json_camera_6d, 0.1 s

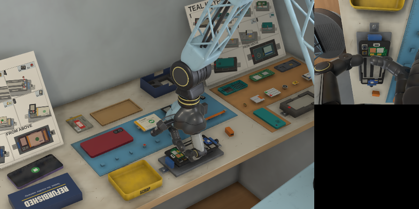R 81 140 1524, -2 82 57, -55 -49 68, 12, tips 0 -19 158, 30 119 162, 0 17 160, -30 122 160. Camera 1872, 1 -83 -56
{"arm": {"position": [0.081, 0.140, 1.524], "rotation": [-0.836, 0.293, -0.463, -0.548, -0.486, 0.681], "gripper": 0.012, "thumb": [0.000, -0.019, 0.158], "index": [0.030, 0.119, 0.162], "middle": [0.000, 0.017, 0.160], "ring": [-0.030, 0.122, 0.160]}}

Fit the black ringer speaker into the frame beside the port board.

{"arm": {"position": [0.086, 0.124, 1.542], "rotation": [-0.926, 0.197, -0.323, -0.378, -0.534, 0.757], "gripper": 0.016, "thumb": [0.000, -0.021, 0.158], "index": [0.030, 0.124, 0.157], "middle": [0.000, 0.019, 0.160], "ring": [-0.030, 0.125, 0.158]}}
